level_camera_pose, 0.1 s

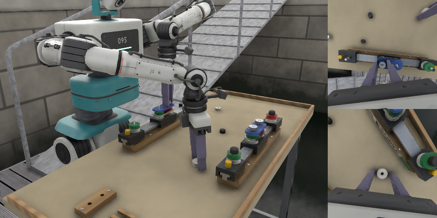R 99 448 767, 9 100 2, 17 0 -99, 56. L 11 351 1043, 0 100 0, -35 0 -94, 33. Base. Camera 463, 0 34 94, 100 1 0
R525612442509600502517500401056 L503588511500600500465500406033 B500500500

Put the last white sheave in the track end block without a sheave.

L503588511500600500466500406033
